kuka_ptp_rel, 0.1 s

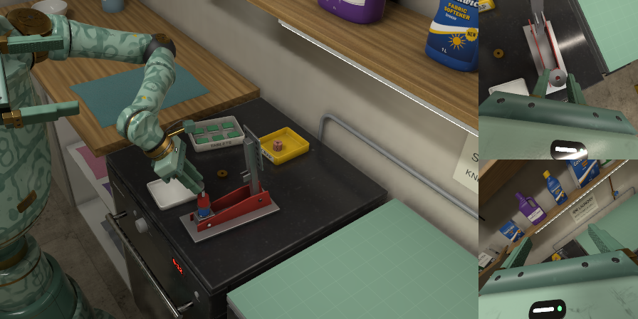R joints 83 47 -31 133 -137 76 41, 426 -109 608, 73 68 -8, 62 -70 -37, 110. L joints 71 45 -88 122 70 -112 -46, 468 211 149, 54 21 -81, 34 -94 -1, 33. Torso joints 413. Base. Camera 878 -618 973, -26 73 -63, 94 35 1

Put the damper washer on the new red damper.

L: PTP_REL {A1 -0.03, A2 0.08, A3 0.19, A4 -0.95, A5 -0.49, A6 1.10, A7 -1.24}
L: GRIP(23.0)
